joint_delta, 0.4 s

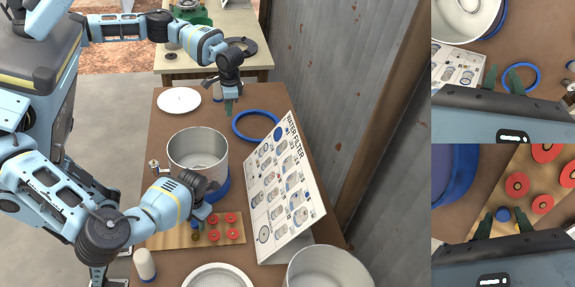R joints 82 39 -91 91 -114 71 8, 473 -209 26, -1 1 -100, 75 -66 -1, 48. L joints 108 19 -93 65 88 -85 50, 607 130 222, 0 1 -100, -5 100 1, 26. Torso joints 446. Base. Camera 517 -806 962, 3 72 -69, 100 -5 -1

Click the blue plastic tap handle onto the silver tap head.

R500500500499500499500460
